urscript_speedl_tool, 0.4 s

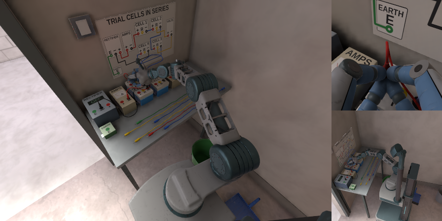R -212 565 726, -81 49 33, 59 58 56, 3, tips 0 -14 156, 13 0 156, 0 8 154, -9 0 154. Base. Head -34 50. Camera 695, 0 77 64, 100 0 0

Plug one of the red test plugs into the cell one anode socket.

speedl(in_tool([0.000, 0.002, 0.003, 0.00, 0.00, 0.00]), a=5)
rq_move(255)
set_thumb([0.000, -0.025, 0.022])
set_index([0.033, 0.000, 0.035])
set_middle([0.000, 0.033, 0.033])
set_ring([-0.033, 0.000, 0.033])
set_base([0.000, 0.000, 0.000])
set_head([0.00, 0.00])
